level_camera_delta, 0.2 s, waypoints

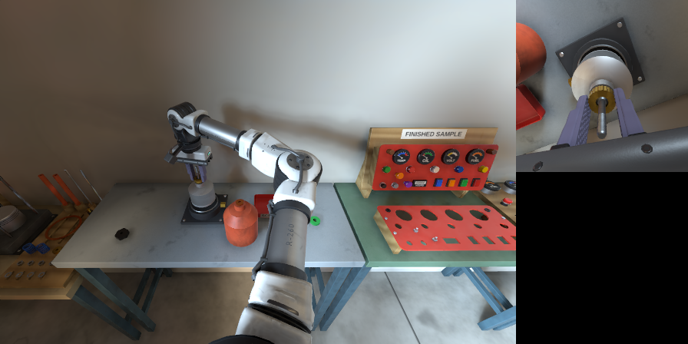R -208 458 543, 1 100 0, -98 0 21, 30. Base. Camera 1477, 0 63 78, 100 0 0

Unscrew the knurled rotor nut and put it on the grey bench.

R500500500499442500515 B500500500
